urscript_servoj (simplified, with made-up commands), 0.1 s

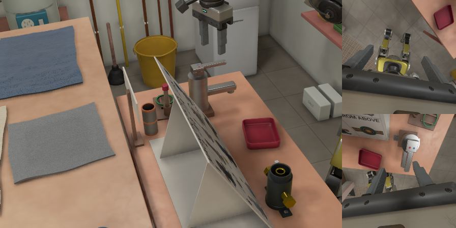R joints -18 121 27 96 120 -93 29, 394 -397 234, 0 0 -100, -19 -98 0, 60. L joints 148 17 -97 94 -34 98 -103, 278 17 364, 0 0 -100, 0 -100 0, 110. Torso joints 378. Base. Camera 1273 350 855, -55 -59 -59, -69 72 -8
right: servoj([-0.3164, 2.1102, 0.4777, 1.6699, 2.0930, -1.6201, 0.5128])
right: rq_move(115)
left: servoj([2.5913, 0.2974, -1.6909, 1.6350, -0.5883, 1.7038, -1.7978])
left: rq_move(0)
set_torso([0.378])
set_base([0.000, 0.000, 0.0000])

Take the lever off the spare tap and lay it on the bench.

right: servoj([-0.3425, 2.1051, 0.4404, 1.5907, 2.0754, -1.6022, 0.5803])
set_base([0.000, 0.000, 0.0001])
